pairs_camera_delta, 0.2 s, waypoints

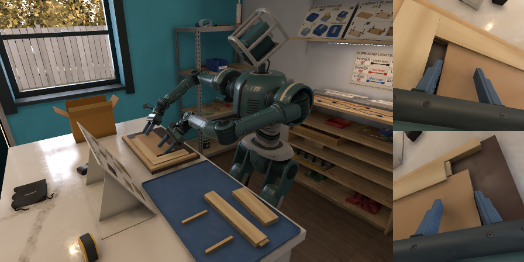R -299 11 1450, -49 85 -21, -50 -7 86, 55. L -170 91 1255, -68 73 8, -52 -55 65, 55. Base. Camera 626, -3 -92 -40

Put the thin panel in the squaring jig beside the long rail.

R: position x=-2 y=+1 z=-5 rotation rx=-0.3 ry=-0.2 rz=-0.2 grip=-1 | L: position x=-4 y=-1 z=+0 rotation rx=+0.4 ry=+0.2 rz=+0.3 grip=-1 | base forward=+0 left=+0 turn_left=+0.0
